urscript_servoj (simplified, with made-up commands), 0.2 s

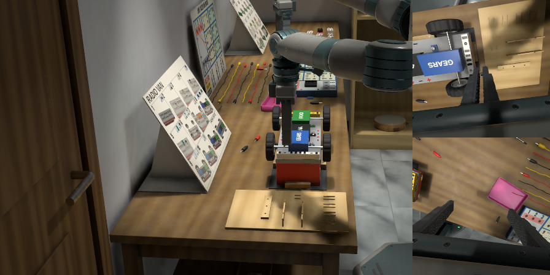R joints 109 63 -87 117 107 -104 -127, 489 -354 266, 0 0 -100, 6 -100 0, 124. L joints 102 50 -98 114 97 -88 54, 548 263 154, 0 1 -100, 16 99 1, 8. Torso joints 608. Base. Camera 718 1789 760, 3 -93 -36, -100 -1 -6
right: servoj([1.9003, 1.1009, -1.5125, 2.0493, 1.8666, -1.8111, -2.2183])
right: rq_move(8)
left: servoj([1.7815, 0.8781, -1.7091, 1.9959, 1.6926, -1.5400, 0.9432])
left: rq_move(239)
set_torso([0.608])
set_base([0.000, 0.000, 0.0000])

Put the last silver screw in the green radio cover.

left: servoj([1.7964, 0.7754, -1.6768, 2.0680, 1.7346, -1.5397, 1.1173])
left: rq_move(255)
set_base([0.000, 0.000, 0.0001])
